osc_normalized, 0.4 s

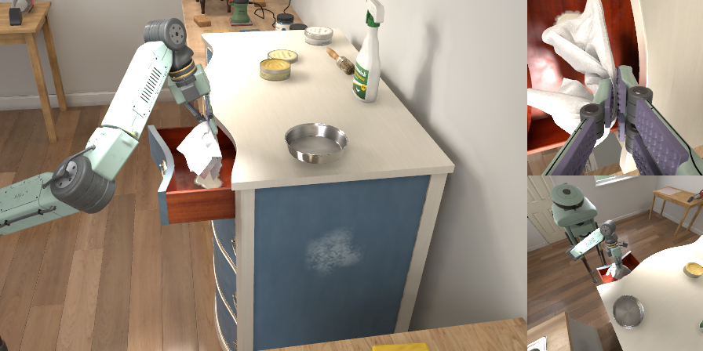R 787 92 1158, 35 1 -94, 94 -2 35, 3. Camera 719 -1046 1780, 15 82 -56, 99 -16 2

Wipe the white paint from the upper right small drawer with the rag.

[0.000, 0.012, -0.316, -0.026, 0.133, 0.016, 0.91]
